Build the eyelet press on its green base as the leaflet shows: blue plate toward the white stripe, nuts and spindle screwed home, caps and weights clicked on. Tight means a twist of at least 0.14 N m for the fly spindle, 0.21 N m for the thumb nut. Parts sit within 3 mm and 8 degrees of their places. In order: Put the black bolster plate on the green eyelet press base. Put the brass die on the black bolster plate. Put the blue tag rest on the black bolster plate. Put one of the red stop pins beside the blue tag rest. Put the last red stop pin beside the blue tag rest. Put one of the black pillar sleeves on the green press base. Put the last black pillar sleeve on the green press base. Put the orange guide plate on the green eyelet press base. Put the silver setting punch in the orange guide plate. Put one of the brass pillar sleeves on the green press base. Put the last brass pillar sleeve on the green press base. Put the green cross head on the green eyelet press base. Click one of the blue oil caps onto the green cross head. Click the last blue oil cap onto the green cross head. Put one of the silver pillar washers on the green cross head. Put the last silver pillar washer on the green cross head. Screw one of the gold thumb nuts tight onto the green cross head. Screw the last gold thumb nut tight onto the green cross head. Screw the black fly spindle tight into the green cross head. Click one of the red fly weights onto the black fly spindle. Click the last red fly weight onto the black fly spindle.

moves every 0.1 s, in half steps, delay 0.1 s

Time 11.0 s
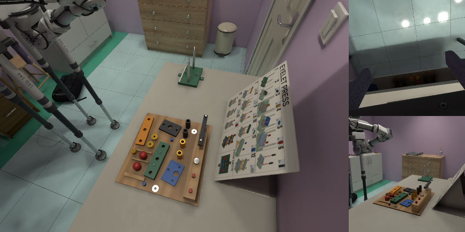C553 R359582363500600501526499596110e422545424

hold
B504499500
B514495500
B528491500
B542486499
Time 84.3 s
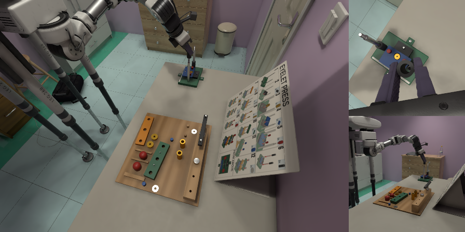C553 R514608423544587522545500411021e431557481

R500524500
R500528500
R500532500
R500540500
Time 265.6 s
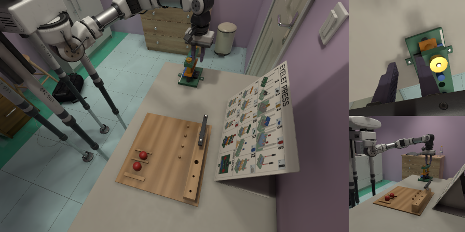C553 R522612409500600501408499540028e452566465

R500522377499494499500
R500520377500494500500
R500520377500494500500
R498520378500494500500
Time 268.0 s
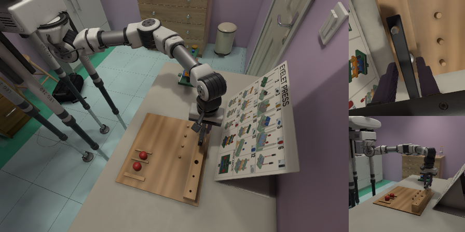C553 R521635331499600500404499528028e474576409

hold
R500500500500500500472
hold
hold
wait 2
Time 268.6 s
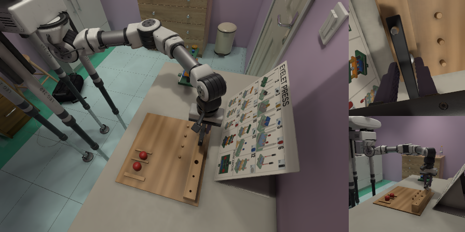C553 R521635331499600500404499528017e474576408

hold
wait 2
R500484500
R500464500
R500430503
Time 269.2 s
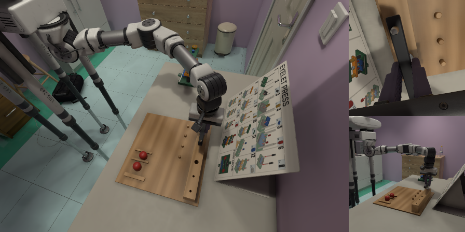C553 R521634331499600500404499528016e474576408

R500406508
R498406534
R497426565
R498446596500502500500
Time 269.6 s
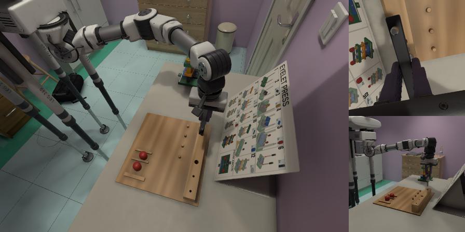C553 R521617336500600500404500528016e473568410

R497458615
R495464623
R493464625
R496464625501502501500e467492595
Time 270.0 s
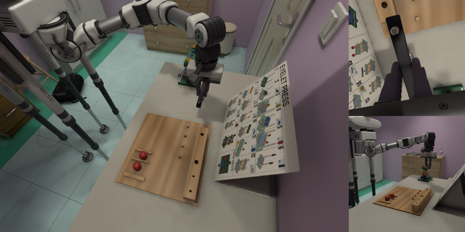C553 R520609359500600500404500529016e470563430

R496464625
R496466625500502500500
R496464625500502500500
R495464626
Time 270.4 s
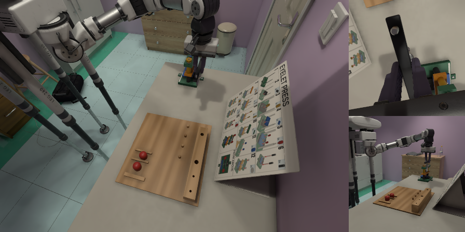C553 R519602384500600500405500530016e462561449

R495464623
R496466625500502500500
R496468625
R495480626501502501500e441474552
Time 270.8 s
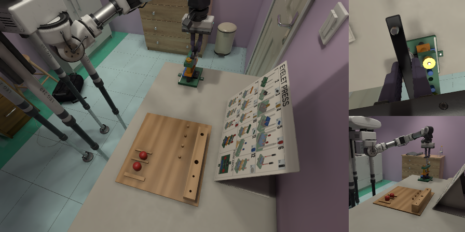C553 R518595410500600500405500532016e452559464

R495492620e444476546
R495512599e455496540
R498528572500502500500
R500534541
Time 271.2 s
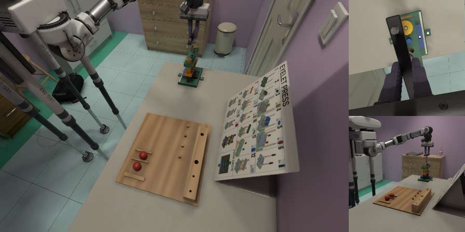C553 R517595432499600500405499532016e441556473

R499528516
R499514501
R500504500
R500498500
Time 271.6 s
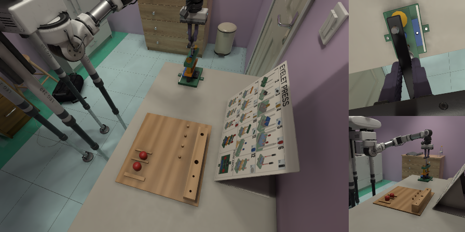C553 R518600436499600500406499533016e439559476

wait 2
R500502500
R500508500
R500514500
R499512499
R500508500
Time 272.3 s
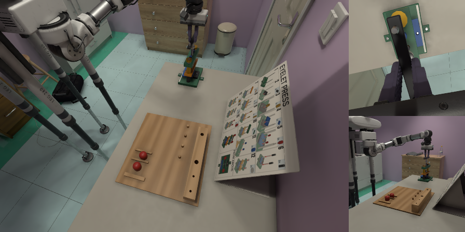C553 R518602436499600500406499533016e439560477

hold
hold
hold
R500504500
R500512500
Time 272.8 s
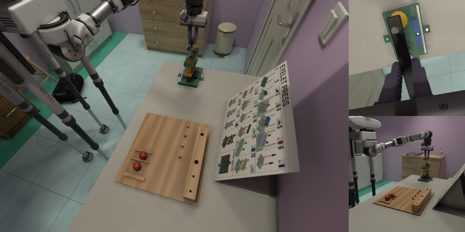C553 R518603436499600500406499533016e439561477

R500522500
R500526500
R500522500
R500514500
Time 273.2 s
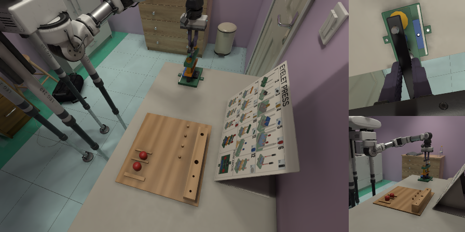C553 R518607436499600500406499533016e439563478

R500506500
hold
hold
R501502501500540500500
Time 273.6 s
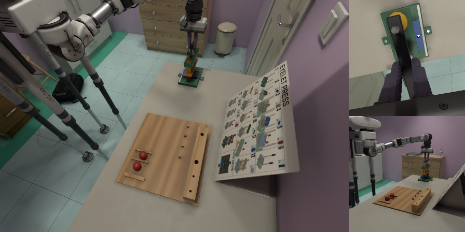C553 R517609436499600500406499533016e439564478

R501502501500584500500
R501502501500606500500
R501502501500608500500
R501502501500606500500
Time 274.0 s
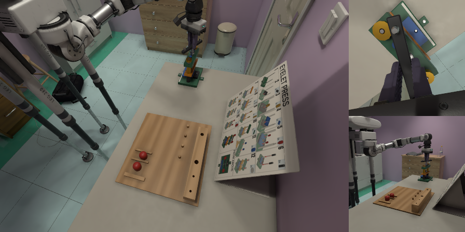C553 R517609436499600500438499578016e439566478

R501502501500606500500
R501502501500608500500
R501504501500602500510
R501504501500566500500
